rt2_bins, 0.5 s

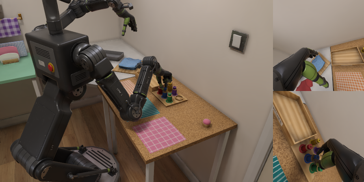R 454 -351 81, 0 -26 -97, 100 -3 1, 7, tips 15 31 125, 15 61 126, 7 44 68, -10 42 61, -22 40 55. L 480 -63 366, 0 0 -100, -100 0 0, 96, tips 15 12 123, 21 -106 124, 4 -106 125, -13 -107 122, -28 -104 102. Base. Camera -513 -910 731, 66 53 -52, 62 -78 -1

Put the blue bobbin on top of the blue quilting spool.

0 129 128 122 128 128 128 255 128 128 128 128 128 128 128 128 128 128 128 128 128 128 128 128 128 128 128 128 128 0 128 128 128 128 128 128 128 128 128 128 128 128 128 128 128 128 128 128
